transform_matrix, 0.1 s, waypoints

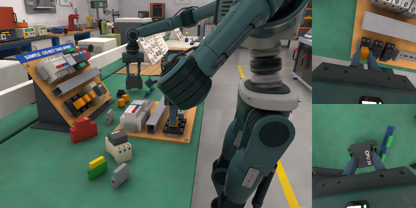R 560 -309 94, 0 0 -100, -93 -36 0, 45. L 276 127 65, 0 0 -100, -1 -100 0, 20. Base. Camera 171 865 420, 21 -91 -37, -98 -22 0
right matrix: 0.359 -0.933 0.000 0.560 -0.933 -0.359 -0.001 -0.309 0.001 0.001 -1.000 0.094; gripper: 0.045
left matrix: 1.000 -0.014 0.001 0.276 -0.014 -1.000 0.001 0.127 0.001 -0.001 -1.000 0.065; gripper: 0.020
base: 0.000 0.000 0.000

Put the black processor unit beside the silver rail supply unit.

right matrix: 0.353 -0.935 -0.001 0.560 -0.935 -0.353 0.000 -0.309 -0.001 0.001 -1.000 0.128; gripper: 0.035
left matrix: 1.000 -0.007 0.004 0.276 -0.007 -1.000 0.000 0.127 0.004 0.000 -1.000 0.066; gripper: 0.011
